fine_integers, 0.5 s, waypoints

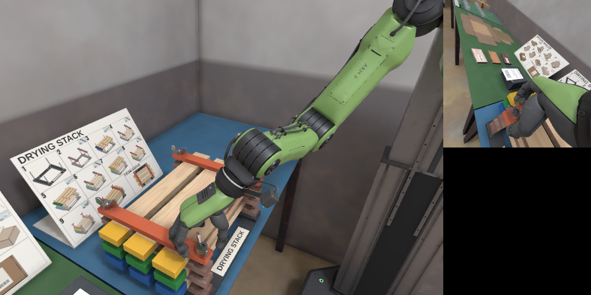R 567 -380 174, 0 3 -100, 72 -70 -2, 54, tips 14 13 125, 23 81 125, 6 82 126, -10 41 64. Base. Camera 850 -150 609, -72 -49 -50, -57 82 3
56724,-37995,17431,-28683,-12123,-106,5353,1446,1276,12481,2315,8105,12527,636,8153,12564,-981,4117,6378,0,0,0

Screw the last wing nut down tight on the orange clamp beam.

58222,-38047,17587,-28553,-12738,-148,5389,1455,1320,12479,2344,8149,12563,631,8110,12559,-1008,4105,6504,-10,0,4
